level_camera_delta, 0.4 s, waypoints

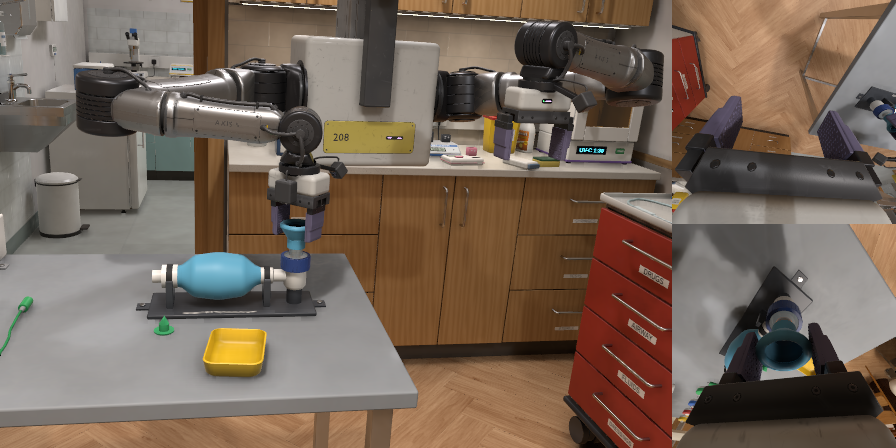R -49 331 1062, 0 100 0, 85 0 -52, 57. L 336 173 1063, 0 100 0, -97 0 -26, 94. Base. Camera 474, 2 29 96, 100 -6 0

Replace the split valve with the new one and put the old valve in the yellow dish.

R501486499500500500490 B500500500
